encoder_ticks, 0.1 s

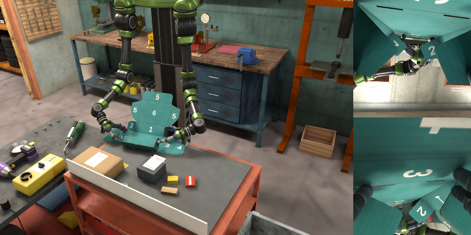R joints 3 8 70 58 -63 156, 496 -66 854, -30 69 -66, -94 -33 7, 95, tips 0 -57 146, 12 56 147, -12 55 147. L joints 36 1 73 79 -78 156, 454 225 908, 6 -96 -29, 100 7 -4, 126, tips 0 77 144, 12 -76 145, -12 -76 145. Torso joints 743. Base. Camera 1796 1015 1968, -76 -39 -52, -44 90 -4
2084,2138,2840,2713,1328,3821,95,0,-57,146,12,56,147,-12,55,147,2460,2056,2874,2943,1163,3824,126,0,77,144,12,-76,145,-12,-76,145,743,0,0,2048

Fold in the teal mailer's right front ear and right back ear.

2084,2138,2838,2712,1329,3821,96,0,-57,145,12,56,147,-12,54,147,2437,2040,2853,3043,1170,3860,126,0,99,129,12,-99,131,-12,-99,131,743,0,0,2048
